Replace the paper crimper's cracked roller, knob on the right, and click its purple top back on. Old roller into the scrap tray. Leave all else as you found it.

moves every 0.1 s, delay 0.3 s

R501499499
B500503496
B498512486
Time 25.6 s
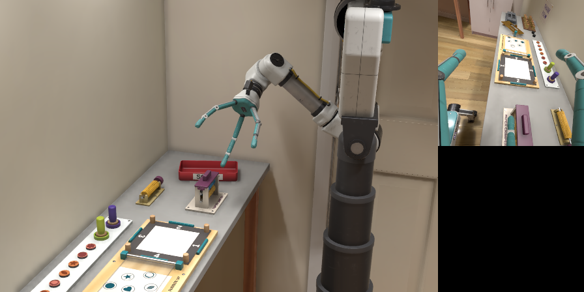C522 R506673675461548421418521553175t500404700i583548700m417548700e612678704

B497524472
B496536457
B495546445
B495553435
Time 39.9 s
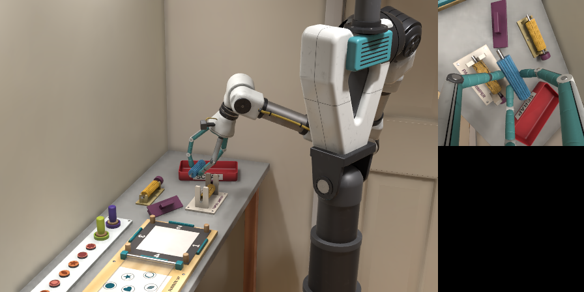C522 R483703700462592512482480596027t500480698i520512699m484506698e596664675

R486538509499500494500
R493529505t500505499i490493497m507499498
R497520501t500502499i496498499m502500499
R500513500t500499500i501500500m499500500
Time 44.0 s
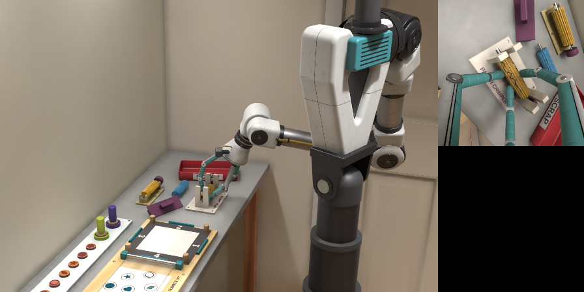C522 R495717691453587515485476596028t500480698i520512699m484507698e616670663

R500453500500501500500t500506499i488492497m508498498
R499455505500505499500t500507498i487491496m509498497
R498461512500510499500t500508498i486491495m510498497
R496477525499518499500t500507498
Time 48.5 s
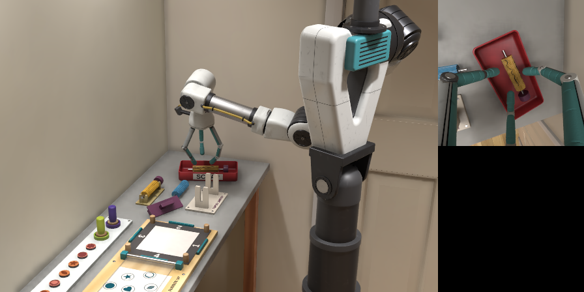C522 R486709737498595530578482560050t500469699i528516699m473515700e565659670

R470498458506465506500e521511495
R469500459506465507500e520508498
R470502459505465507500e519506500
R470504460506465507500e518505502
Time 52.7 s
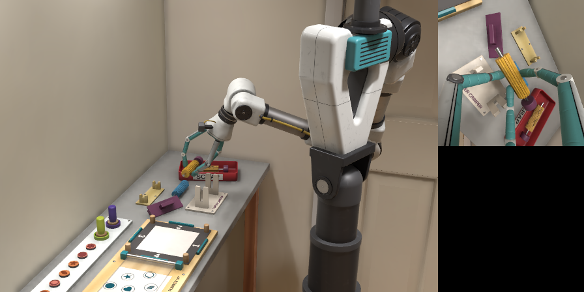C522 R487701693452586516486475596028t500481698i521512699m484507698e609667670

hold
R500499498500500499500
R500499498
Rm513499496
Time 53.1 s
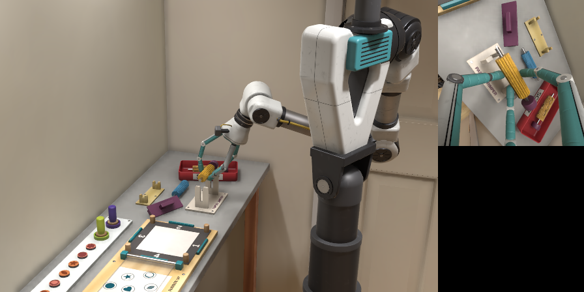C522 R495703692453587515485475596028t500481698i521512699m484508698e614667669

R500500498
R500503498502500500500
R501508498503500499500
R501511498t500508498i484492495m511494496
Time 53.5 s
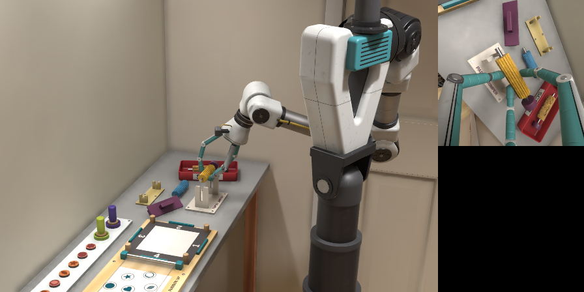C522 R495703691454587515485476596028t500481698i521511699m484508698e614667669

R500512498
R500513498
R500514499t500507498i485490495m512498497
R500518499
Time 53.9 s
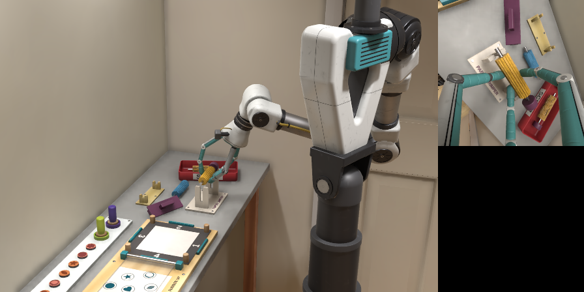C522 R495705691454587517485474595027t500481698i521512699m484508698e614668668

R500522499
R500523498i486489495m511500497
R500521498t500505499i489492497m508500498
R500516499t500502499i496497499m503500499
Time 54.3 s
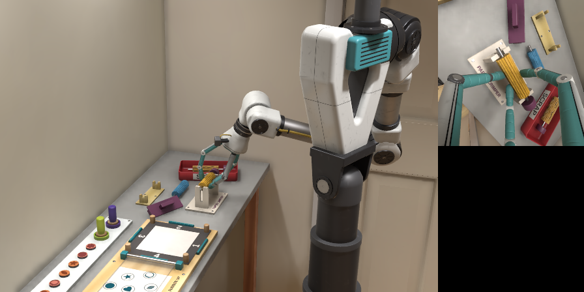C522 R495711691455587517485473595026t500482698i521512699m485505698e615669666

R500511499t500499500i500501500m499500500
R500505499t500499500i500501500m499500500
Rt500498500i501501500m498501500
Rt500498500i502501500m498502500
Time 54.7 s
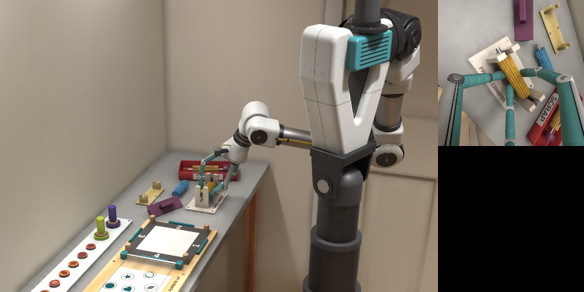C522 R495719691455587517485473595027t500481698i522513700m485506698e616669664

Rt500493500i505503499m494505500
Rt500490501m492507501
Rt500492501i502501500m493506501
Rt500497501i499499500m496504501
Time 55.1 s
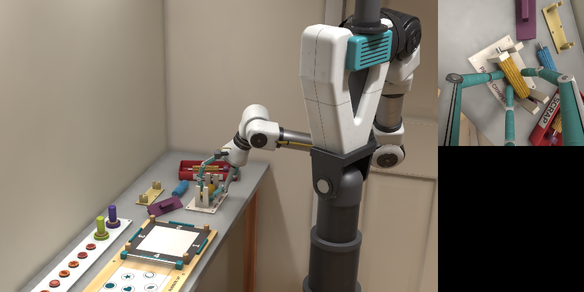C522 R495720691454587517485473595031t500479698i523514700m483507698e616669664

hold
hold
Rm499501500
hold
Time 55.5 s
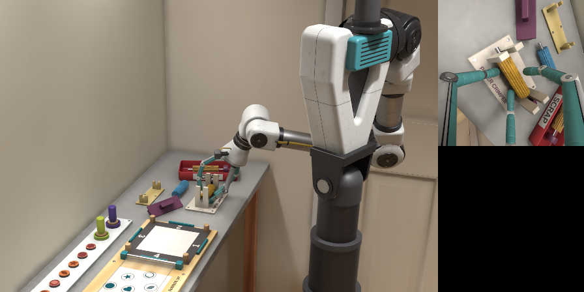C522 R495720691454587517485473595047t500470699i527515699m475514699e616669664

hold
R504492498
R508484496e509496506
R511474495
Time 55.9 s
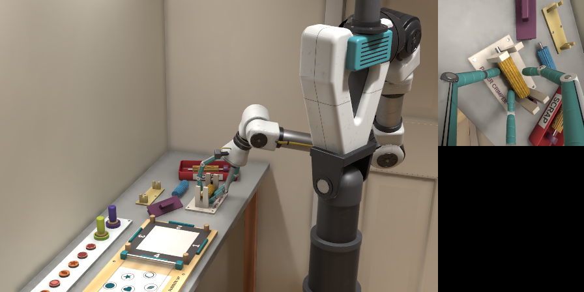C522 R495720691454587517485473595047t500470699i526515699m474515699e616669664

R512467494t500498500i501501500m499501500
R507457496499500498500
R500450500498500496500
R486452510497500494500i501500500
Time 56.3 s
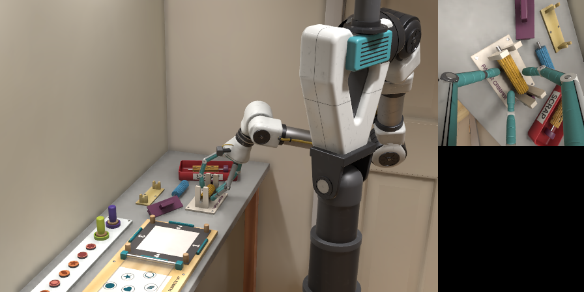C522 R497714691454587517485473595047t500470699i526515699m474515699e619668665

R472461519497500493500
R459476528497500492500e439486529
R451491533497500492500e436483526
R452508534497500492500e441482520
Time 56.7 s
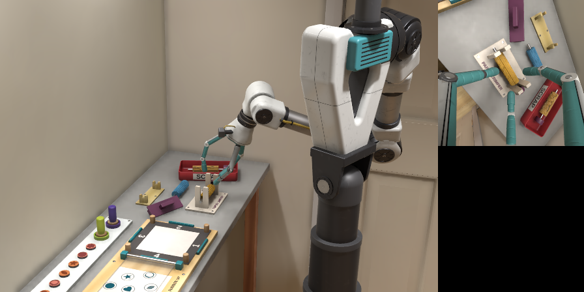C522 R497700692458589515484476596050t500468699i527516699m473516699e609666672

R457523531496501493500e450485512
R470536522497501493500e465490505
R482541512497500494500
R492537505
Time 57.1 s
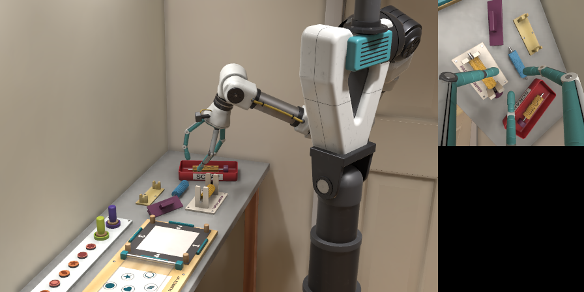C522 R482698703467594512482481597050t500468699i527516699m473516699e588661679

R497527501499500498500
R499515499
hold
R500501499
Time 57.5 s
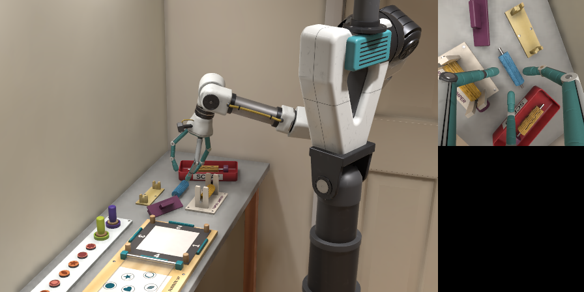C522 R476711707473596509481486597050t500468699i527516699m473516699e582660678

hold
hold
hold
hold
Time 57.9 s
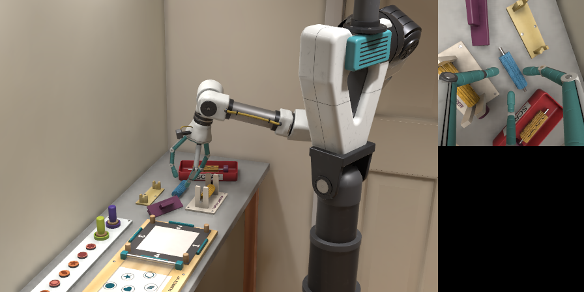C522 R476714707474596508481486597050t500468699i527516699m473516699e582660678

R498506499
R495514500
R493521500
R493522501t500502500i498499500m502499500
R495518500t500508500i493496500m507496500
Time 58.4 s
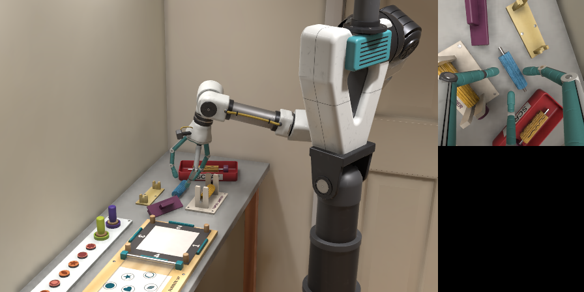C522 R475716707473596508481486597050t500468699i527516699m473516699e582660677

R497512500t500503500i499500500m501499500
R498506499t500505499i494497499m506496499
Rt500502500i499499500m501499500
Rt500504500i497498500m504498500
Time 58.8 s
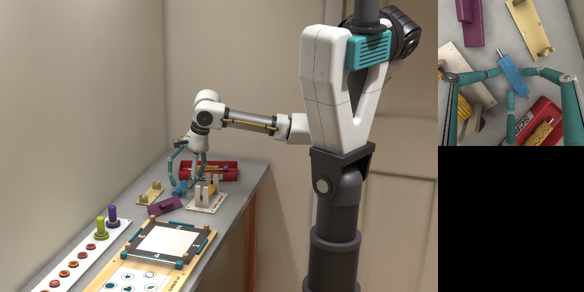C522 R473723708474596508481486597040t500474699i523513699m477513699e580661676

R500499499t500503501i501501501m503499501
Rt500504500m503498500
Rt500502499i497498499
Rt500505498i491494497m507496497
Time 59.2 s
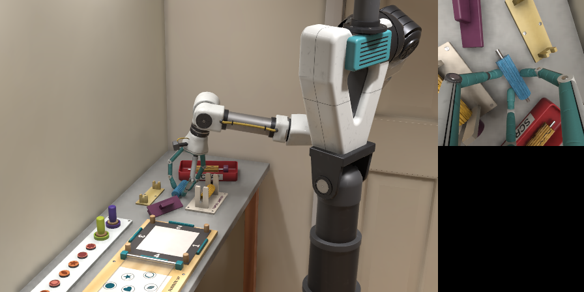C522 R473723708474596508481486597035t500477699i522513699m480512699e580661676

R500498499t500503499i492495498m506497498
R500491499t500504499i492495498m506497498
R501482498t500505499i491495498m506498499
R504471496501500502500t500507498i490494497m508497498
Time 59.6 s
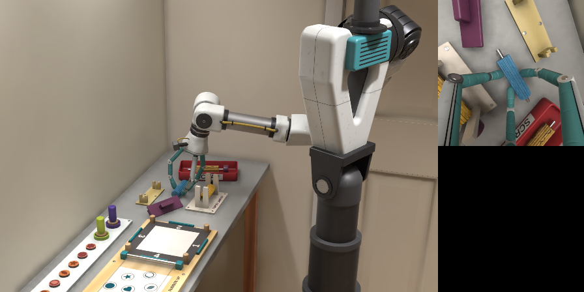C522 R473724708474596508481486597030t500479698i521512699m482509698e580661676

R509462492502500503500i489494497
R517454486502500506500t500507498i488492496m510497497e527503505
R524451480503500508500t500508498i486491496m511496497
R534459473503500510500i486490496m512496497
